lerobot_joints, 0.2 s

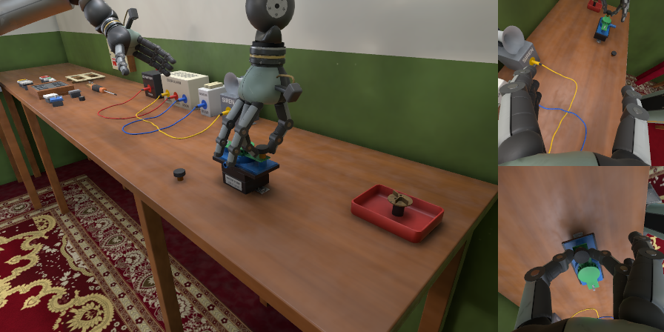R joints 117 26 -120 98 -71 26 -17, 526 -150 97, -9 1 -100, -99 7 9, 19, tips 0 -19 144, 23 78 145, 0 18 146, -23 79 145. L joints 20 81 -4 109 -69 37 147, 485 318 191, 24 -77 -59, -93 -37 9, 126, tips 0 76 145, 23 -74 147, 0 -74 147, -23 -74 147. Torso joints 613. Base. Camera 199 -604 335, 49 75 -44, 83 -56 -5
{"right_j1.pos": 116.7, "right_j2.pos": 26.2, "right_j3.pos": -119.6, "right_j4.pos": 98.2, "right_j5.pos": -71.1, "right_j6.pos": 25.9, "right_j7.pos": -17.0, "right_grip.pos": 15, "right_thumb_x.pos": 0.0, "right_thumb_y.pos": -18.7, "right_thumb_z.pos": 144.2, "right_index_x.pos": 23.0, "right_index_y.pos": 77.6, "right_index_z.pos": 145.1, "right_middle_x.pos": 0.0, "right_middle_y.pos": 17.6, "right_middle_z.pos": 146.2, "right_ring_x.pos": -23.0, "right_ring_y.pos": 78.8, "right_ring_z.pos": 144.5, "left_j1.pos": 19.6, "left_j2.pos": 81.4, "left_j3.pos": -4.4, "left_j4.pos": 108.5, "left_j5.pos": -68.5, "left_j6.pos": 36.8, "left_j7.pos": 147.4, "left_grip.pos": 100, "left_thumb_x.pos": 0.0, "left_thumb_y.pos": 75.8, "left_thumb_z.pos": 144.9, "left_index_x.pos": 23.0, "left_index_y.pos": -74.1, "left_index_z.pos": 146.5, "left_middle_x.pos": 0.0, "left_middle_y.pos": -74.1, "left_middle_z.pos": 146.5, "left_ring_x.pos": -23.0, "left_ring_y.pos": -74.1, "left_ring_z.pos": 146.5, "t1.pos": 612.9, "forward.pos": 0.0, "left.pos": 0.0, "turn_left.pos": 0.0}

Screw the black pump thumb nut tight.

{"right_j1.pos": 115.7, "right_j2.pos": 27.8, "right_j3.pos": -117.8, "right_j4.pos": 98.7, "right_j5.pos": -71.5, "right_j6.pos": 24.7, "right_j7.pos": -4.4, "right_grip.pos": 3, "right_thumb_x.pos": 0.0, "right_thumb_y.pos": 0.3, "right_thumb_z.pos": 135.9, "right_index_x.pos": 23.0, "right_index_y.pos": 77.3, "right_index_z.pos": 145.1, "right_middle_x.pos": 0.0, "right_middle_y.pos": -12.8, "right_middle_z.pos": 131.1, "right_ring_x.pos": -23.0, "right_ring_y.pos": 78.6, "right_ring_z.pos": 144.5, "left_j1.pos": 19.9, "left_j2.pos": 81.3, "left_j3.pos": -4.6, "left_j4.pos": 108.4, "left_j5.pos": -68.6, "left_j6.pos": 36.8, "left_j7.pos": 147.4, "left_grip.pos": 100, "left_thumb_x.pos": 0.0, "left_thumb_y.pos": 75.8, "left_thumb_z.pos": 144.9, "left_index_x.pos": 23.0, "left_index_y.pos": -74.1, "left_index_z.pos": 146.5, "left_middle_x.pos": 0.0, "left_middle_y.pos": -74.1, "left_middle_z.pos": 146.5, "left_ring_x.pos": -23.0, "left_ring_y.pos": -74.1, "left_ring_z.pos": 146.5, "t1.pos": 612.5, "forward.pos": 0.0, "left.pos": 0.2, "turn_left.pos": 0.0}
